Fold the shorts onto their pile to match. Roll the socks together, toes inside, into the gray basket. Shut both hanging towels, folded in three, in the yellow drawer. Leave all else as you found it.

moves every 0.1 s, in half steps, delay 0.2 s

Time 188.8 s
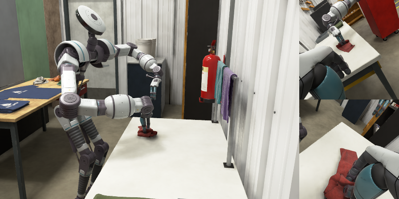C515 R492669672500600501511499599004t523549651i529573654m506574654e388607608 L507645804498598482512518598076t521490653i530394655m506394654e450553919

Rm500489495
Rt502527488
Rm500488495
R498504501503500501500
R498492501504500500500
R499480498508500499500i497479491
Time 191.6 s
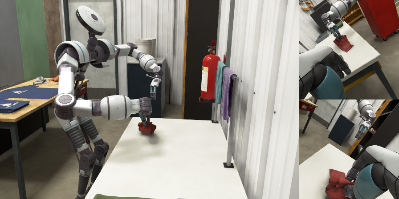C515 R492655672504594533510467594002t522550651i529572654m505572654e383608607 L508645804498598482512518598076t521490653i530394655m506394654e450553919

R499502498511498500500
R501502497511500500500
R501502497511500500500
R499502498511498500500
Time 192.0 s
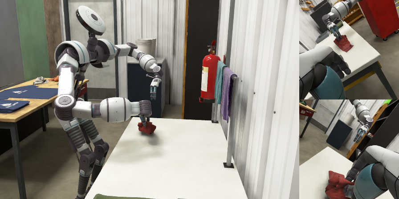C515 R492655672504592539509461592002t522550651i529572654m505572654e382609608 L508645804498598482512518598076t521490653i530394655m506394654e450553919

R498502496510498498500
R499502498510498498500
R500502496510500498500
R501502497511500500500
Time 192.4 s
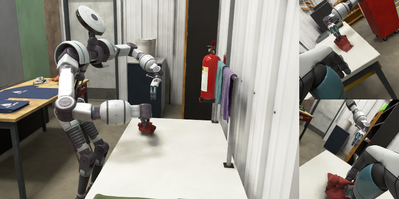C515 R492655672504589545508454589002t522550651i529572654m505572654e382612609 L508645804498598482512518598076t521490653i530394655m506394654e450553919

R500502496511498500500
R499502498513498499500
R500504496513498499500
R498506496513498499500
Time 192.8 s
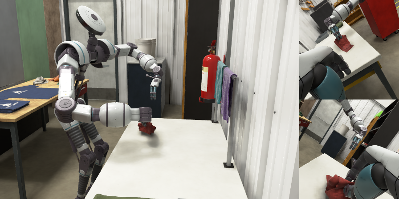C515 R492655671504585552507448585002t522550651i529572654m505572654e382614611 L508645804498598482512518598076t521490653i530394655m506394654e450553919

R500508494511498500500
R499512492511498500500e504508505
R500514489511498500500e505508507
R499516487513498499500e506510509
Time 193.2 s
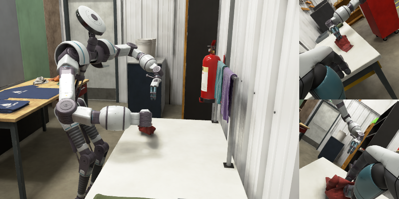C515 R492656671504581559506441580002t522550651i529573654m505572655e382617612 L508645804498598482512518598076t521490653i530394655m506394654e450553919

R500514485513498499500e505512511
R498516484510498498500
R501514480
R498512475
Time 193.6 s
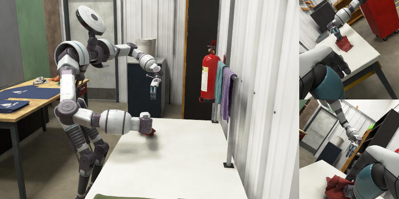C515 R492659668504575566504434575002t522550651i529573654m505572655e384618614 L508645804498598483512518598076t521490653i530394655m506394654e450553919

R499510470
R497510467
R500510468
R499508470
